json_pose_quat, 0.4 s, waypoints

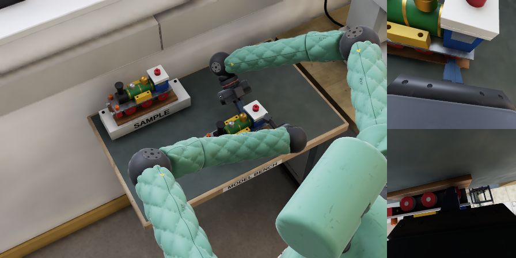R 685 -430 37, -75 14 -65, -18 -98 0, 0. L 587 -412 39, 69 -12 -71, -18 -98 0, 0. Base. Camera -73 438 1552, 45 -37 -81, -67 -74 -4
{"right": {"position": [0.685, -0.430, 0.037], "rotation": [0.039, -0.904, 0.084, 0.417], "gripper": 0.000}, "left": {"position": [0.587, -0.412, 0.039], "rotation": [0.033, 0.921, -0.083, 0.379], "gripper": 0.000}, "base": [0.000, 0.000, 0.000]}

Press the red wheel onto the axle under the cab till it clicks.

{"right": {"position": [0.679, -0.429, 0.036]}, "left": {"position": [0.593, -0.412, 0.039], "rotation": [0.033, 0.921, -0.083, 0.380]}}
